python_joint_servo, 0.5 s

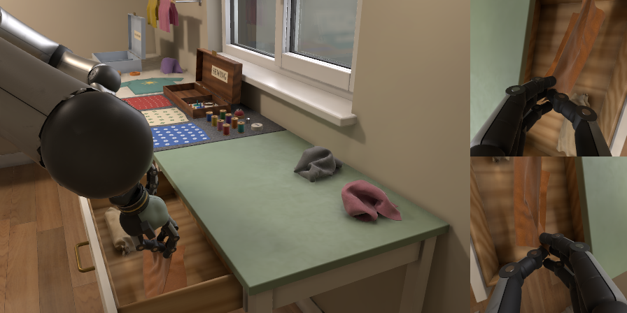R joints 64 55 -108 127 -32 -45 138, 405 -139 806, 38 26 -89, 93 -10 36, 0, tips 0 -8 146, 23 -4 145, 0 8 148, -23 -3 145. L joints 46 43 -77 123 -61 -51 149, 425 75 830, 37 -25 -90, -93 -11 -35, 0, tips 0 6 145, 23 2 145, 0 -9 149, -23 1 145. Torso joints 775. Base. Camera 235 -896 1327, 37 84 -39, 91 -41 -1
right.servo_j([1.117, 0.957, -1.884, 2.210, -0.559, -0.786, 2.403])
right.gripper.move(0.000)
right.move_thumb(0.000, -0.008, 0.146)
right.move_index(0.023, -0.004, 0.145)
right.move_middle(0.000, 0.008, 0.148)
right.move_ring(-0.023, -0.003, 0.145)
left.servo_j([0.810, 0.745, -1.349, 2.148, -1.063, -0.883, 2.600])
left.gripper.move(0.000)
left.move_thumb(0.000, 0.006, 0.145)
left.move_index(0.023, 0.002, 0.145)
left.move_middle(0.000, -0.009, 0.149)
left.move_ring(-0.023, 0.001, 0.145)
torso.move(0.775)
base.move(0.000, 0.000, 0.000)

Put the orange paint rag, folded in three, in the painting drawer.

right.servo_j([1.083, 0.907, -1.875, 2.070, -0.482, -0.747, 2.316])
right.move_thumb(0.000, 0.002, 0.141)
right.move_middle(0.000, -0.002, 0.145)
left.servo_j([0.786, 0.713, -1.362, 2.012, -0.911, -0.880, 2.421])
left.move_thumb(0.000, -0.002, 0.141)
left.move_middle(0.000, 0.002, 0.145)
